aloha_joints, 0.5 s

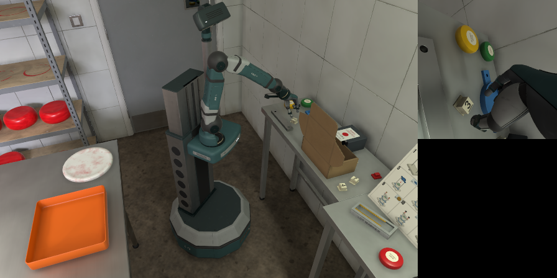R joints -50 2 126 10 -35, 377 367 917, 38 -8 -92, 22 98 0, 28, tips 15 17 125, 15 77 125, 6 44 75. Torso joints 479. Base. Camera 803 -1047 1896, -46 63 -63, 83 55 -6
[-0.873, 0.032, 2.193, 0.169, -0.615, 0.29, 0.015, 0.017, 0.125, 0.015, 0.077, 0.125, 0.006, 0.044, 0.075, 0.479, 0.000, 0.000, 0.000]

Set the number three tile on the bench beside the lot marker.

[-0.877, 0.087, 2.241, 0.058, -0.640, 0.16, 0.015, 0.027, 0.125, 0.016, 0.069, 0.125, 0.006, 0.044, 0.074, 0.479, 0.000, 0.000, 0.000]
